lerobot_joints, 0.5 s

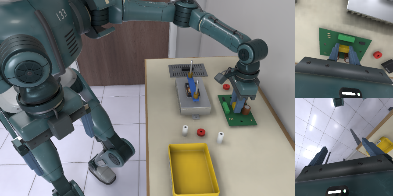R joints 108 42 -90 114 -73 95 -108, 391 -144 946, 0 0 -100, 0 100 0, 110. L joints 78 52 -81 72 83 -88 63, 542 378 783, 0 0 -100, -68 73 0, 29. Torso joints 269. Base. Camera 710 -232 1325, -52 54 -66, 74 67 -3
{"right_j1.pos": 107.9, "right_j2.pos": 42.3, "right_j3.pos": -90.0, "right_j4.pos": 113.6, "right_j5.pos": -73.0, "right_j6.pos": 95.4, "right_j7.pos": -107.8, "right_grip.pos": 100, "left_j1.pos": 78.3, "left_j2.pos": 52.0, "left_j3.pos": -80.8, "left_j4.pos": 72.3, "left_j5.pos": 83.2, "left_j6.pos": -87.5, "left_j7.pos": 62.9, "left_grip.pos": 26, "t1.pos": 269.1, "forward.pos": 0.0, "left.pos": 0.0, "turn_left.pos": 0.0}

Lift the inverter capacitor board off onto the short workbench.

{"right_j1.pos": 107.9, "right_j2.pos": 42.3, "right_j3.pos": -90.0, "right_j4.pos": 113.6, "right_j5.pos": -73.0, "right_j6.pos": 95.4, "right_j7.pos": -107.8, "right_grip.pos": 100, "left_j1.pos": 77.7, "left_j2.pos": 51.8, "left_j3.pos": -80.9, "left_j4.pos": 72.0, "left_j5.pos": 83.0, "left_j6.pos": -86.8, "left_j7.pos": 62.8, "left_grip.pos": 37, "t1.pos": 269.1, "forward.pos": 0.0, "left.pos": 0.0, "turn_left.pos": 0.0}
